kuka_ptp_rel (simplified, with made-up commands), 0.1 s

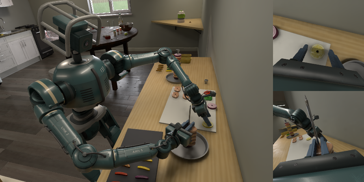R joints 62 10 -81 63 -12 29 -106, 547 169 140, 16 99 -1, 99 -16 0, 14. L joints 95 53 -116 90 -118 54 71, 586 355 50, 47 17 -86, 34 -94 0, 70. Torso joints 377. Base. Camera 764 -464 704, -56 67 -50, 80 60 -9

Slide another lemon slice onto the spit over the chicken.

R: GRIP(14.2)
L: PTP_REL {A1 -0.46, A2 -0.13, A3 -0.06, A4 -0.09, A5 -0.52, A6 -0.33, A7 0.45}
L: GRIP(66.7)
